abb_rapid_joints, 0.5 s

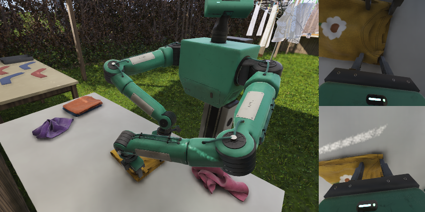R joints 84 11 -119 113 -121 72 108, 428 7 828, 22 -4 -98, -6 100 -5, 49. L joints 75 17 -98 81 90 -77 -114, 566 19 831, -21 -7 -97, -6 100 -6, 50. Torso joints 684. Base. Camera 825 465 1461, -57 -66 -49, -76 64 3
T_ROB_R: MoveAbsJ [83.9,10.9,-118.8,113.1,-120.7,72.0,108.3], vmax, fine, tool0;
T_ROB_R: g_MoveTo 49.0;
T_ROB_L: MoveAbsJ [74.5,17.4,-98.5,80.6,90.1,-76.6,-113.8], vmax, fine, tool0;
T_ROB_L: g_MoveTo 49.7;
Set_torso [683.6];
Set_base [0.0,0.0,0.0];

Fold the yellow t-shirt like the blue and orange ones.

T_ROB_R: MoveAbsJ [83.5,10.9,-119.0,112.5,-121.1,71.7,108.1], vmax, fine, tool0;
T_ROB_L: MoveAbsJ [74.0,17.2,-98.6,80.2,89.7,-76.2,-114.0], vmax, fine, tool0;
Set_base [0.1,0.1,0.0];
